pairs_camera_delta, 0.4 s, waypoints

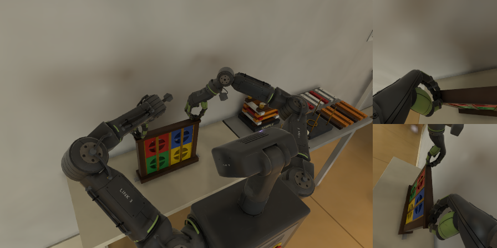R 42 -35 1103, -5 74 67, -100 -2 -6, 17, tips 14 31 124, 25 63 125, 6 62 125, -9 40 59, -21 40 53. L -191 40 998, -4 75 66, 82 40 -41, 18, tips 16 -29 124, 24 -61 125, 6 -62 125, -9 -40 60, -21 -39 54. Base. Camera 1736, 5 -75 -66

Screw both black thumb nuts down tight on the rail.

R: position x=-1 y=+0 z=-1 rotation rx=-3.1 ry=+32.5 rz=+29.1 grip=-15 thumb thumb_x=+3 thumb_y=+16 thumb_z=-4 index index_x=-2 index_y=-8 index_z=-2 middle middle_x=+1 middle_y=-6 middle_z=-3 ring ring_x=-1 ring_y=+1 ring_z=-2 little little_x=+0 little_y=+1 little_z=-2 | L: position x=-1 y=+0 z=-1 rotation rx=-1.8 ry=+32.1 rz=+28.1 grip=-16 thumb thumb_x=-1 thumb_y=-15 thumb_z=-4 index index_x=-1 index_y=+8 index_z=-2 middle middle_x=+0 middle_y=+8 middle_z=-4 ring ring_x=-1 ring_y=-1 ring_z=-3 little little_x=+0 little_y=-1 little_z=-2 | base forward=+0 left=+0 turn_left=+0.0
